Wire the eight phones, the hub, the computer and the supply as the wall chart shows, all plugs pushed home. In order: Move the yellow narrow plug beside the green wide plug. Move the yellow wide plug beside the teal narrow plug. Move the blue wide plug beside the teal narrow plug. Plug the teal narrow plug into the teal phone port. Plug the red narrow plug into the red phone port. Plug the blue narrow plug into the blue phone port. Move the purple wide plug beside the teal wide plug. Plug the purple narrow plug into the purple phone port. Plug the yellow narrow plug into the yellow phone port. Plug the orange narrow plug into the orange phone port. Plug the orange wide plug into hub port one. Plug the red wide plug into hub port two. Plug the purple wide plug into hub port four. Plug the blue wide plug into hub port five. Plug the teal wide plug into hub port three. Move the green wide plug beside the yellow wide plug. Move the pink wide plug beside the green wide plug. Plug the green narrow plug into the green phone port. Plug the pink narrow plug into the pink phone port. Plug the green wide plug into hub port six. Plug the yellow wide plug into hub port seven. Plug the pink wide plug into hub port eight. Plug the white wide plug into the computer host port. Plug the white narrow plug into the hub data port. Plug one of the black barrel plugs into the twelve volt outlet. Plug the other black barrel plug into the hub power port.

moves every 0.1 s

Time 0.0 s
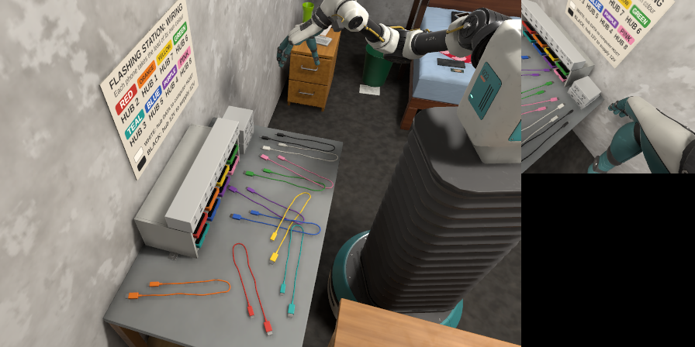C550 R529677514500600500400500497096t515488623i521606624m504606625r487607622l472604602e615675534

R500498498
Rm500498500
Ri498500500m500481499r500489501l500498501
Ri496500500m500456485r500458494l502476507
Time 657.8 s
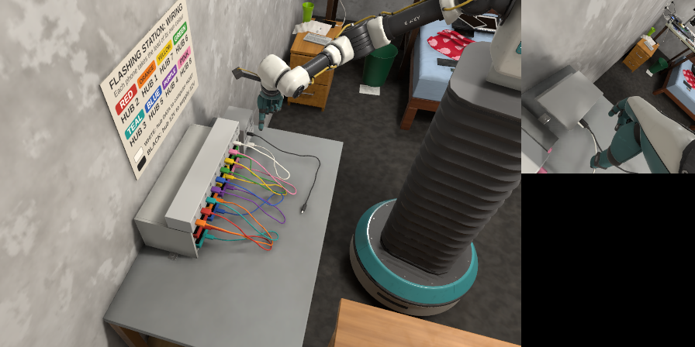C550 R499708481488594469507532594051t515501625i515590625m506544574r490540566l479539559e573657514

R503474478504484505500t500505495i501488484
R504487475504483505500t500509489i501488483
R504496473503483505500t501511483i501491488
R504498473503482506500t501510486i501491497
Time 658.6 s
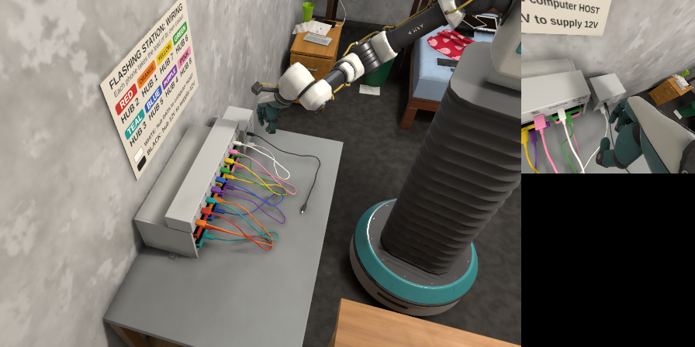C550 R501701461488595472460521589017t517524606i517568608m506544574r490540566l479539559e579667503

R503499485501490505500t500497500i500498500m500499500r501500500
R503499490500493503500t499500500m500499500r500500501
R502498495t500503500m500500501r500500501
Rt501504500
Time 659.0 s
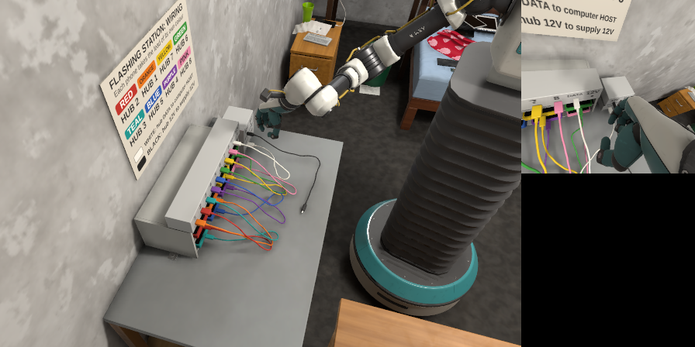C550 R502701455486595471447518583013t517526606i518565608m506543574r490540567l479539559e581670502

Rt501505498i501494498m500500499r500500498l500500499
Rt500502500i500499500m500501500r500500499l500500501
Rt500504499i500497499m500500499r500500499l500500499
Rt500499501i499503501m500500501r500500501l500500501 B505503496
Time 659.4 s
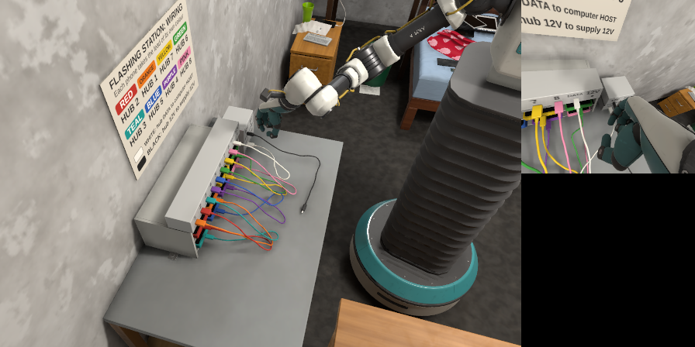C550 R502701455486595471447518583008t518530606i518563607m506544574r490540565l479539559e581670502

B513507490
R501499497 B522512483
R500499495501500500500 B530516476
B537519471
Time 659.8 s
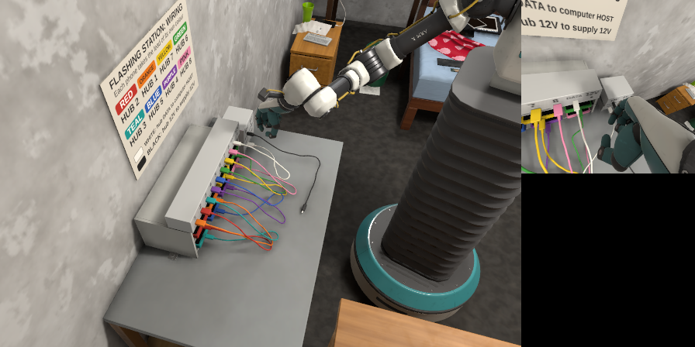C550 R501701455485594471450518585010t518529606i517565608m506543575r490540566l479539560e582670496

B542522467
B545524465
B545524464
B544522465
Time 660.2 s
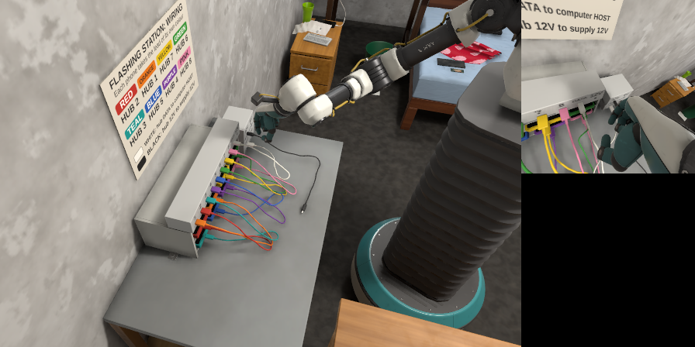C550 R498701451482595474460517590010t518529606i517565608m506543575r490540566l479539560e583670485

B541521467
B536519471
B529515477
B521511483
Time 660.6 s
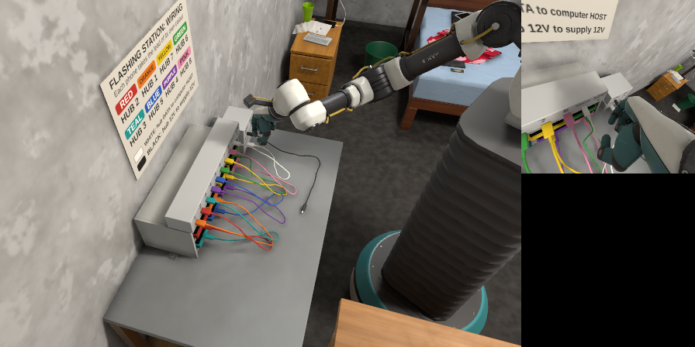C550 R495702450480595475467517593010t518529606i517565608m506543575r490540566l479539560e584669476

B512507490
hold
hold
hold
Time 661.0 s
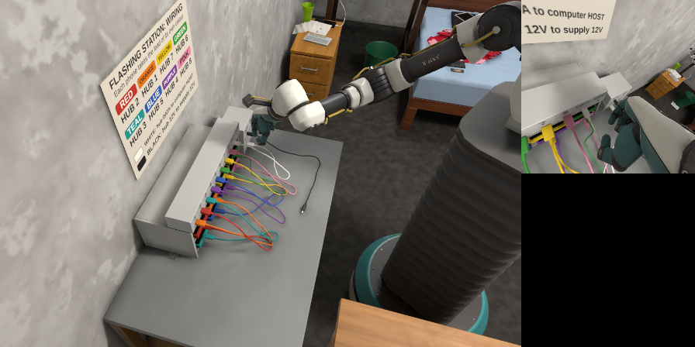C550 R495701450479595476470518594010t518529606i517565608m506543575r490540566l479539560e584669475

hold
hold
hold
hold
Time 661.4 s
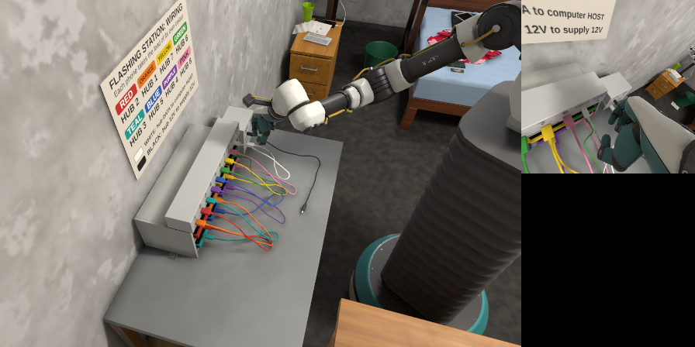C550 R495701449479595476470518594010t518529606i517565608m506543575r490540566l479539560e584670474

hold
hold
R509498497500496501500
R517498492501491503500
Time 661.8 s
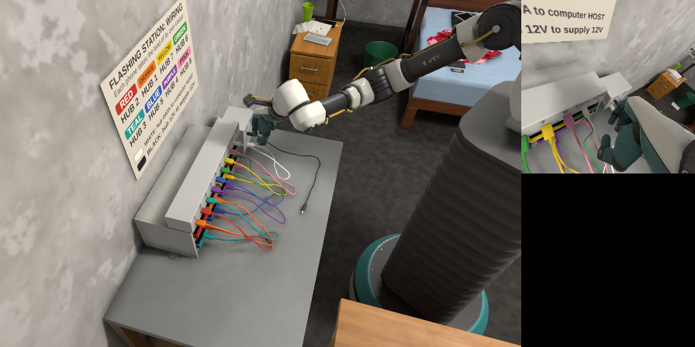C550 R496701449479595475468517593010t518529606i517565608m506543575r490540566l479539560e584670475

R528498486502484505500
R537498483502479506500
R542498481501477506500
R542498480500476506500
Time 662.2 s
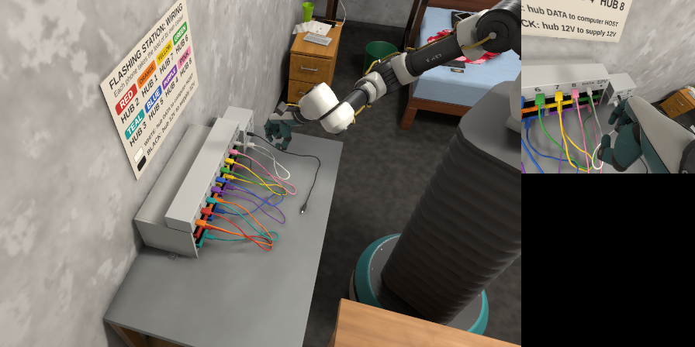C550 R510701443479594472443511581010t518529606i517565608m506543575r490540566l479539560e594671488

R542499479500475507500
R542500478500475507500
R541503478499476506500
R539510479498477506500
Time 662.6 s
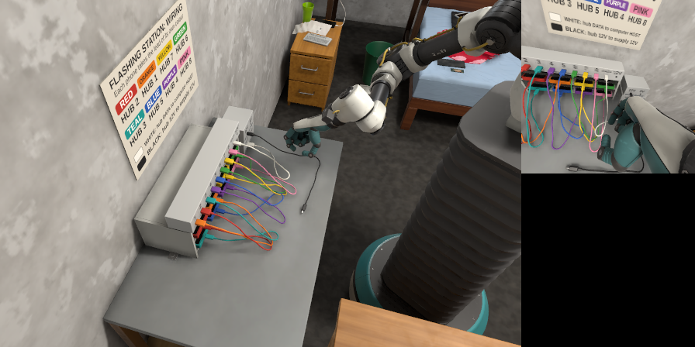C550 R527702434481592465417504556010t518529606i517565608m506543575r490540566l479539560e605668501

R530524484498482505500
R518537489499488503500
R508545493499493501500
R502547496499496501500
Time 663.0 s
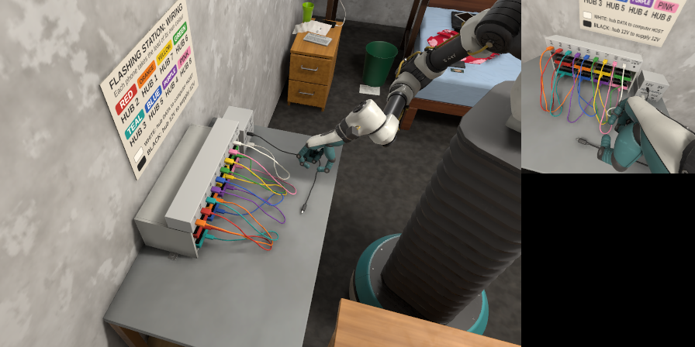C550 R536716429484590460408501539010t518529606i517565608m506543575r490540566l479539560e621677499

R500544498
R500536499500499501500
R500526499500499500500
R501517499
